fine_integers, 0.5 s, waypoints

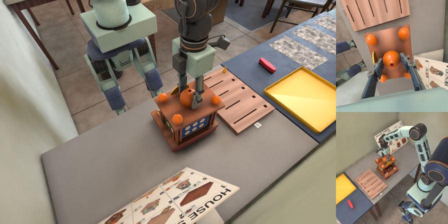R 513 37 186, 0 0 -100, 100 1 0, 56. Base. Camera 804 -210 629, -50 29 -81, 54 84 -4
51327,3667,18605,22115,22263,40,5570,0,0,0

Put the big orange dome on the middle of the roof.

51331,3673,18389,22125,22254,46,4660,0,0,0
